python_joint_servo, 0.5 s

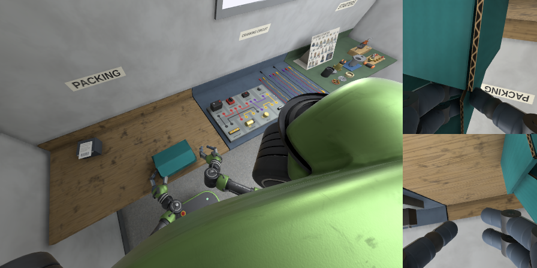R joints -36 -37 115 -67 -78 -8, 380 -218 132, 88 -2 -47, 7 99 9, 23, tips 0 -21 146, 12 19 147, -12 19 146. L joints -58 -23 82 -95 -84 34, 396 95 106, 96 -28 3, 28 96 -1, 0, tips 0 6 142, 12 -7 143, -12 -7 145. Torso joints 781. Base. Camera 88 -32 920, 44 -24 -87, -48 -88 0
right.servo_j([-0.624, -0.639, 2.007, -1.169, -1.362, -0.131])
right.gripper.move(0.023)
right.move_thumb(0.000, -0.021, 0.146)
right.move_index(0.012, 0.019, 0.147)
right.move_middle(-0.012, 0.019, 0.146)
left.servo_j([-1.013, -0.410, 1.424, -1.654, -1.459, 0.591])
left.gripper.move(0.000)
left.move_thumb(0.000, 0.006, 0.142)
left.move_index(0.012, -0.007, 0.143)
left.move_middle(-0.012, -0.007, 0.145)
torso.move(0.781)
base.move(0.000, 0.000, 0.000)

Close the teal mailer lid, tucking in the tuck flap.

right.servo_j([-0.213, -0.418, 2.241, -0.560, -1.466, -0.920])
right.move_index(0.012, 0.019, 0.146)
right.move_middle(-0.012, 0.019, 0.147)
left.servo_j([-1.012, -0.409, 1.423, -1.655, -1.457, 0.590])
left.move_thumb(0.000, -0.011, 0.134)
left.move_index(0.012, 0.017, 0.127)
left.move_middle(-0.012, 0.011, 0.134)
